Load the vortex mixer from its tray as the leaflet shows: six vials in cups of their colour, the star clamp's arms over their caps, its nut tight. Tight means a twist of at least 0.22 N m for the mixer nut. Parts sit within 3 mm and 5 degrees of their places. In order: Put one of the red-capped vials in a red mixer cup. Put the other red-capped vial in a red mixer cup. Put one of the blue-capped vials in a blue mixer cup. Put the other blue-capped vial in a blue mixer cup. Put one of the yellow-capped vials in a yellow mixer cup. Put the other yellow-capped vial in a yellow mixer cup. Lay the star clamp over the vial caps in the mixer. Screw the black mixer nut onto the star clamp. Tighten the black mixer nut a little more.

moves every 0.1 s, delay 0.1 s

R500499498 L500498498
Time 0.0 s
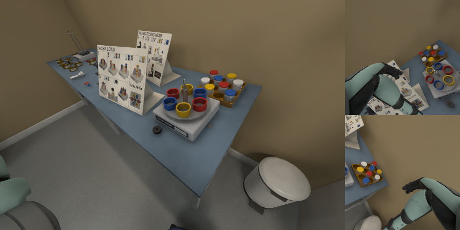C544 R572491300500600500538500592081t513490603i518589604m503590605e587482217 L467486322500600500462500408081t513510603i518411604m503410605e410496289 E524528

B501504500
B503513499
B506525498
R494498503 L494501503 B508537498
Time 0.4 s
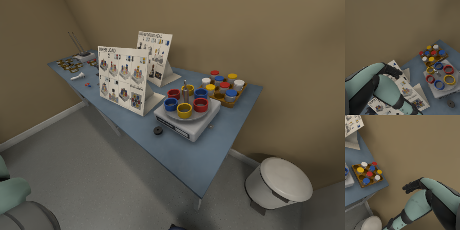C544 R572492300499600500538500592081t513490603i518589604m503590605e587483217 L467485323499600500462500408081t513510603i518411604m503410605e410497289 E524528

B510547497
B512554496
B514559496
B514560496
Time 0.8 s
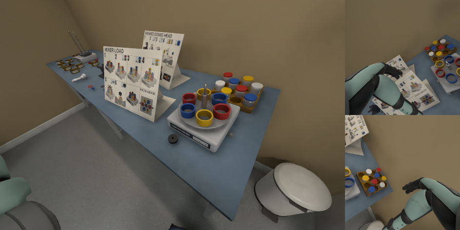C544 R572491300500600500538500592081t513490603i518589604m503590605e590482216 L467486323500600500462500408081t513510603i518411604m503410605e413497287 E524528

B513559496
B512555497
B511547497
B509538498
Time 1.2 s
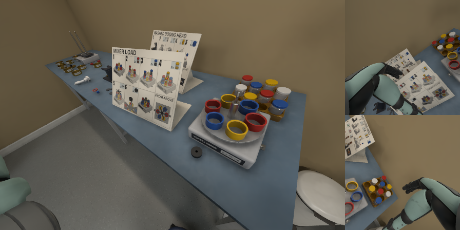C544 R572491300500600500538500592081t513490603i518589604m503590605e588482216 L467486322500600500462500408081t513510603i518411604m503410605e411496288 E524528

B506526499
B503513499
B502507499
B505512499
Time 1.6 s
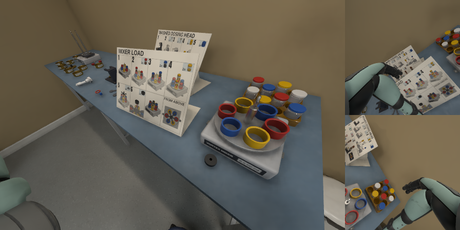C544 R572491300500600500538500592081t513490603i518589604m503590605e588482216 L468486322500600500462500408081t513510603i518411604m503410605e411496289 E524528

B511523498
B516534497
B520544497
B524551497
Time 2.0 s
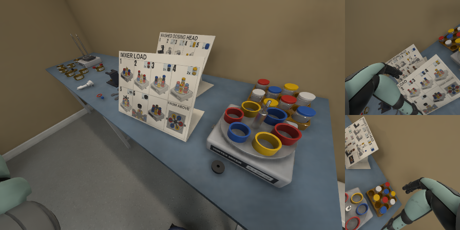C544 R571492301500600500538500592081t513490603i518589604m503590605e586482219 L467486323500600500462500408081t513510603i518411604m503410605e409497290 E524528

B526555496
B526556496
B525554496
B524551496
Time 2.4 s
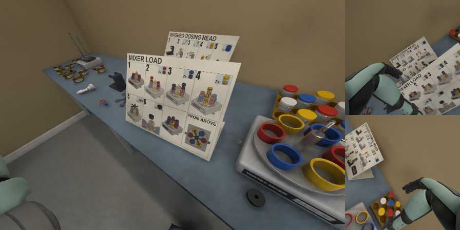C544 R572491300500600500538500592081t513490603i518589604m503590605e587482217 L467486322500600500462500408081t513510603i518411604m503410605e410496289 E524528

B521545497
B517536498
B512526498
B506514499
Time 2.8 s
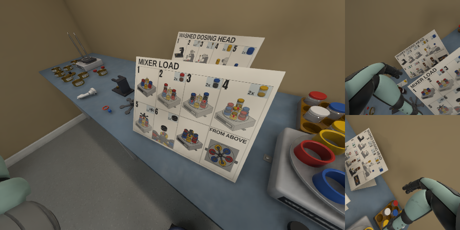C545 R572491300500600500538500592081t513490603i518589604m503590605e589482215 L467486322500600499462500408081t513510603i518411604m503410605e411496287 E524528

hold
hold
hold
hold
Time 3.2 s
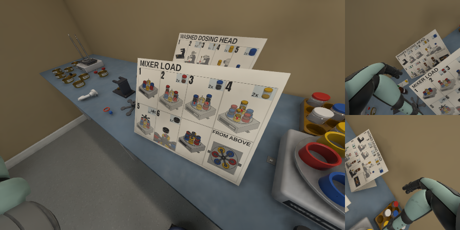C544 R572491300500600500538500592081t513490603i518589604m503590605e587483218 L467485322500600500462500408081t513510603i518411604m503410605e409497290 E524528

hold
hold
hold
hold
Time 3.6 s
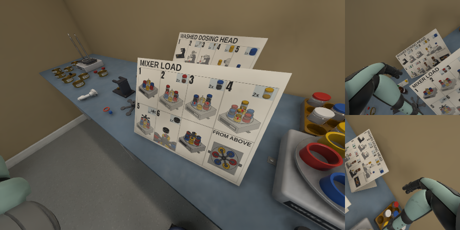C544 R572491300500600500538500592081t513490603i518589604m503590605e587482217 L467486322500600500462500408081t513510603i518411604m503410605e410496289 E524528

hold
hold
E493498
E472494
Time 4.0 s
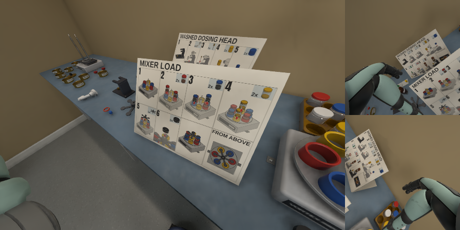C544 R571491301500600500537500593081t513490603i518589604m503590605e587482219 L465486322500600500463500407081t513510603i518411604m503410605e409497288 E523528

E441488
E407481
E380475
E364471
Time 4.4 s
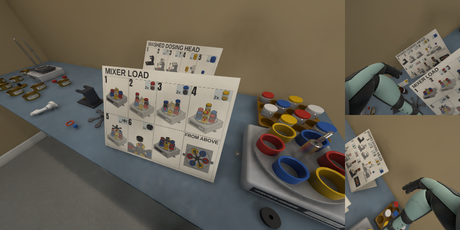C542 R544492319500600500506500600081t513490603i518589604m503590605e586483246 L438487306500600500494500400081t513510603i518411604m503410605e395497256 E504524

E360470
E370472
E391477
E422484
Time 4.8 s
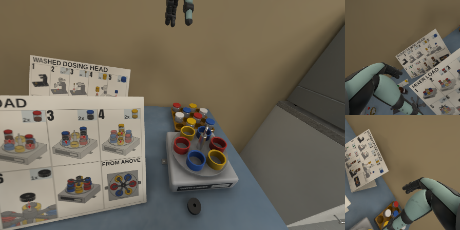C532 R490496328500600500453500588081t513490603i518589604m503590605e564487287 L406490261500600500547500412081t513510603i518411604m503410605e395501196 E471517

hold
hold
hold
hold
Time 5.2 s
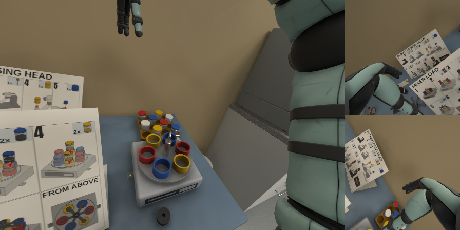C529 R475497325500600500441500580081t513490603i518589604m503590605e554488296 L402492247500600500559500420081t513510603i518411604m503410605e401502181 E462515

hold
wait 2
R501506509500501500500t500504501i500496501m500496500
R500514520500502500500t500510501i500490501m500490500e496513517
R499522531500504500500t500511501i500494501m500489500e495520525
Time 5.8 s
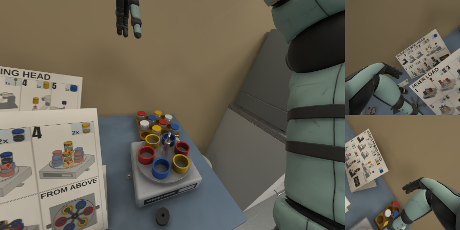C529 R475500330500600500442500581078t513494604i518584606m503585605e554491299 L402491247500600500560500420081t513510603i518411604m503410605e401502181 E462515

R499528539500505500500t500505500i500495500m500495500e495521524
R499530542500505500500i500499500
R500531542501505501500t500509501i500493501m500497500
R500531542501506501500t500502500i500499500m500498500
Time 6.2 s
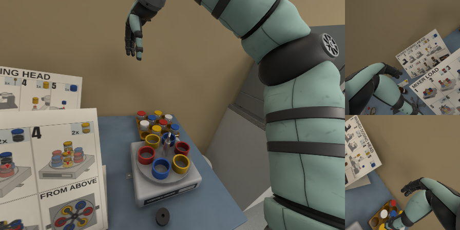C529 R474514348500600500448500586065t513501605i518578606m503579605e552499308 L402491247500600500559500420081t513510603i518411604m503410605e401502180 E462515

R499532542500506500500t500505500i500498500
R498533541500505500500t500512500i500494500m500496500
R498534541501505501500t500499500i500502500m500499500
R499535539501506501500t500494499i500502499
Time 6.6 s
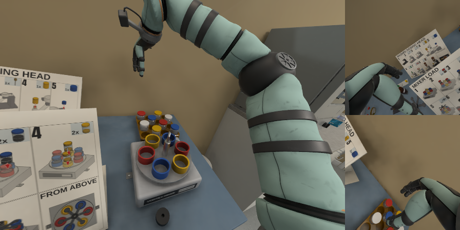C529 R473527364500600499455501589053t513510605i518574606m503576605e548507315 L402491247500600500560500420081t513510603i518411604m503410605e401502180 E462515

R499535538501506500500i500503499m500502500
R499536536501505500500m500501500
R499538535501505501500t500498500
R498540533501505501500
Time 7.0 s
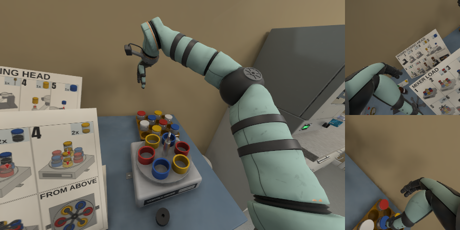C529 R472543381500600499462501593063t513502604i518577605m503577605e541516320 L402491247500600500560500420081t513510603i518411604m503410605e401502180 E462515

R498541530501505500500
R499542527501505500500
R500543523501505501500
R500545518501505501500
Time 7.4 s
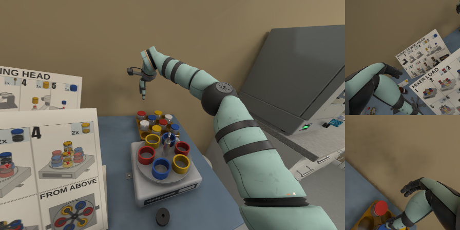C529 R472565396500600499470501595064t513501604i518577605m503577605e534528324 L402491247500600500560500420081t513510603i518411604m503410605e402502180 E462515

R499543513501505500500
R500535507
R501525501501501500500
R501512499
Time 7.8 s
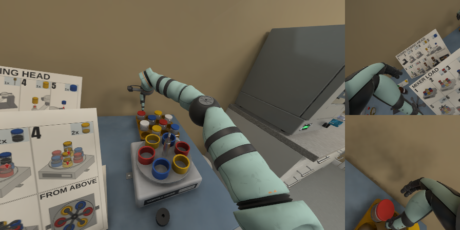C529 R471581400500600500475500597064t513501604i518577605m503577605e532536325 L402491247500600500559500420081t513510603i518411604m503410605e402502180 E462515

hold
hold
hold
hold
hold
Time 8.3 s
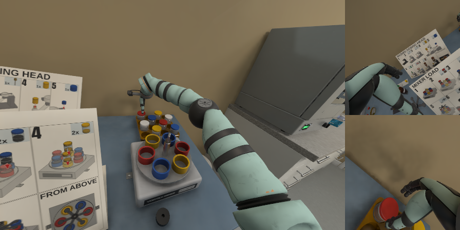C529 R471582400500600500475500597064t513501604i518577605m503577605e531537325 L402491247500600500560500420081t513510603i518411604m503410605e402502180 E462515

R502498497
R503497496
hold
hold
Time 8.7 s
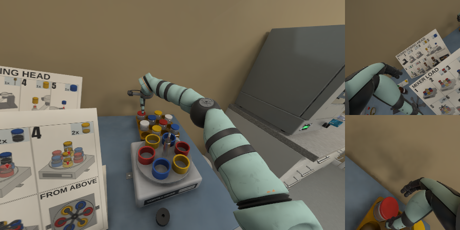C529 R471582400500600500475500597064t513501604i518577605m503577605e532536326 L402491247500600500559500420081t513510603i518411604m503410605e401502180 E462515

hold
R500504498t500505500i500495500m500496500
R499510497t500506500i500494500m500495500
R499515497i500494500m500495500
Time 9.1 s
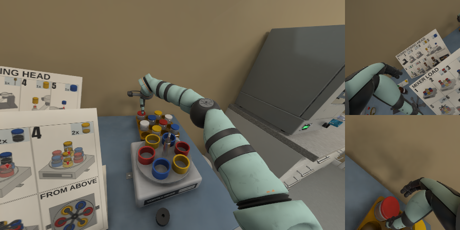C529 R471585399500600500475500597055t513505604i518572605m504573605e532537326 L402491247500600500560500420081t513510603i518411604m503410605e402502180 E462515

R499517497500500501500t500505500i500494500m500495500
R500514497t500505500i500495500m500495500
R501510498t500505500i500495500m500495500
R501505498500501500500t500505500i500495500m500495500
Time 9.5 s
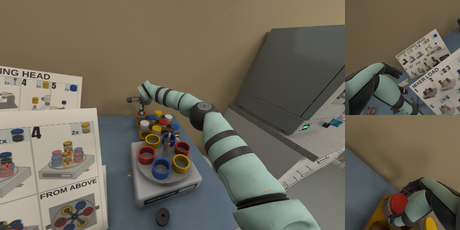C529 R470591399500600500475500597045t513510604i518567605m504568605e533540327 L402491247500600500559500420081t513510603i518411604m503410605e402502180 E462515

Rt500499500i500495500m500495500
Rt500499500i500495500m500495500
Ri500501500m500495500
Rm500495500
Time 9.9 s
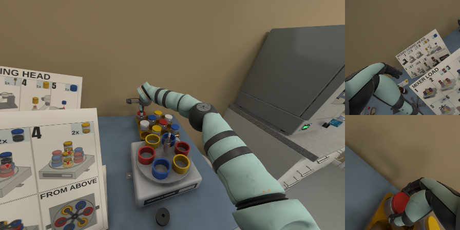C529 R470592399500600500476500597042t513508604i518564605m504562606e532541327 L402491247500600500560500420081t513510603i518411604m503410605e402502180 E462515

R502498498t500504500i500498500m500499500
R502492498t501511499i500493499m500498499
R501485499t501517498i500489498m500496498
R501481498t501515498m500495498
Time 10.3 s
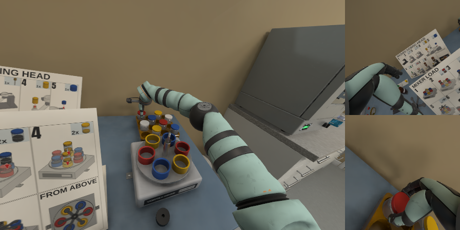C529 R470588399500600500476500597039t513511604i518562605m503562605e533539326 L402491247500600500560500420081t513510603i518411604m503410605e402502180 E462515

R502479496t500515498i499490498m500494498
R504473490
R506468482500499500500t501516498
R509469470t501517498i500489498m500494499
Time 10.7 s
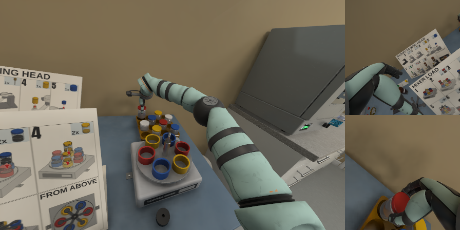C529 R472578395500600500475500597038t512511604i517562605m503562605e537532325 L402491247500600500559500420081t513510603i518411604m503410605e402502180 E462515

R512472459500498500500t501518497m501493498e532471494
R514478454
R515482451499498500500
R515486450498497500500
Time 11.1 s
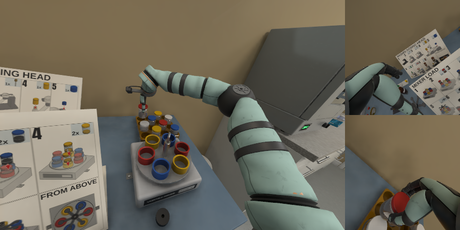C529 R476569377499600501472498596038t512511604i518562605m504562605e553521323 L402492247500600500560500420081t513510603i518411604m503410605e401502180 E462515

R515487450498497499500
R514487451499498499500
R514487450499498499500
R515487450499498499500
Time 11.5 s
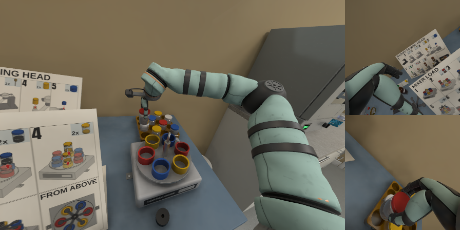C529 R483564355499600501469499595038t512511604i518562605m504562605e565515319 L402492247500600500560500420081t513510603i518411604m503410605e401502180 E462515

R515487450499498500500
R514487450499498500500
R514488450498497499500
R514491451
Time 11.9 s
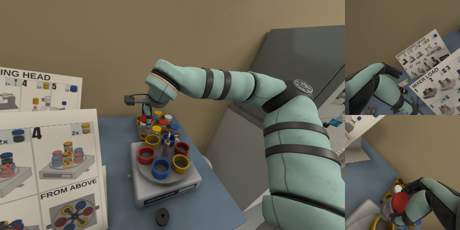C529 R489559334499600501465499594038t512511604i518562605m504562605e573512315 L402492247500600500560500420081t513510603i518411604m503410605e401502181 E462515

R513496455499498499500e507492492
R509504468
R505511482
R502508493
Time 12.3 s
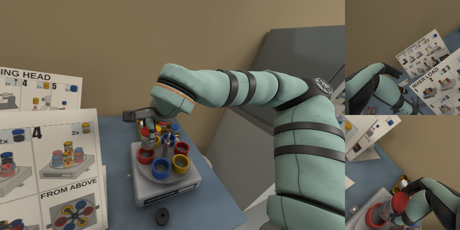C529 R492561320500600501464499593038t512511604i518562605m504562605e575511313 L402492247500600500560500420081t513510603i518411604m503410605e401502181 E462515

R501502498
hold
hold
R501502499498500501500
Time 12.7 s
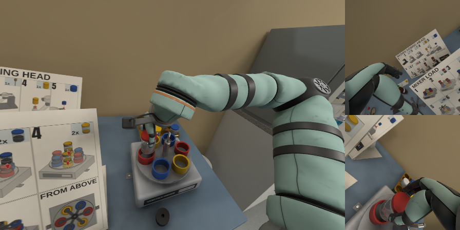C529 R493562319500600500464500593038t512511604i518562605m504562605e575511313 L402492247500600500560500420081t513510603i518411604m503410605e401502181 E462515

R500507500496500502500
R500510500
R501511499
R501512499500500501500
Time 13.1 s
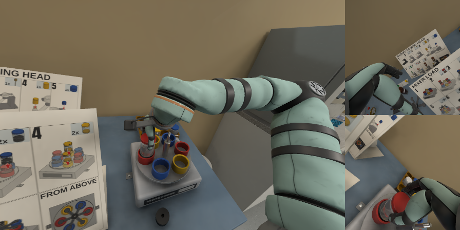C529 R492567319498600496464503593038t512511604i518562605m504562605e575513314 L402492247500600500560500420081t513510603i518411604m503410605e401502181 E462515

R500512499t502517498i499489498
R501512499
R501509499
R501505499
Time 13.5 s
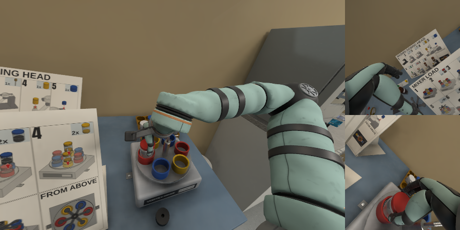C529 R492572319497600496464502593038t513511605i518562605m504561605e575515315 L402492247500600500560500420081t513510603i518411604m503410605e401502181 E462515

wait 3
Rt501514498i499492498m500496499
Rt500505500i500497500m500499500
R500498499t500499500i500501500m500501500
R500496500t500499500i500501500m500501500
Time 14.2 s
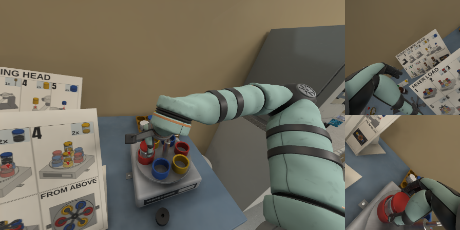C529 R492572319497600496464502593041t513509605i518563605m504563605e574515316 L402492247500600500560500420081t513510603i518411604m503410605e401502181 E462515

R501488500t500498500i500502500m500502500
R501476500t500498500i500502500m500502500
R500464502t500495500i500507500m500507500
R498456507501500500500t500491500i500513500m500513500
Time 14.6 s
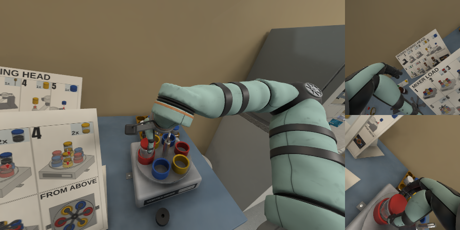C529 R492563320497600496464502593047t513506605i518566605m504566605e576513314 L402492247500600500560500420081t513510603i518411604m503410605e401502181 E462515

R496457517t500493500
R493465528501499499500t500497500e493491496
R490485537t500501500
R490504543
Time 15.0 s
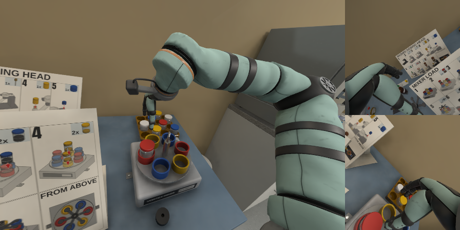C529 R489549332498600497463502593064t513500605i518577605m504577605e574509312 L402491247500600500560500420081t513510603i518411604m503410605e401502181 E462515

R492517545
R496523544502500500500
R501525544
R506525543
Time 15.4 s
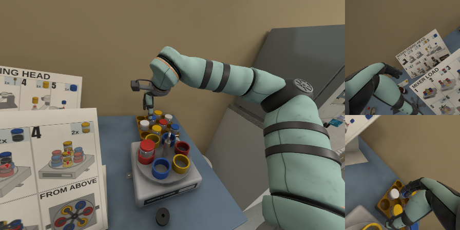C529 R487558351499600498463502593063t513501605i518577605m504577605e571514317 L402491247500600500560500420081t513510603i518411604m503410605e401502180 E462515

R512525541
R517525540502500500500
R522524540
R525524537
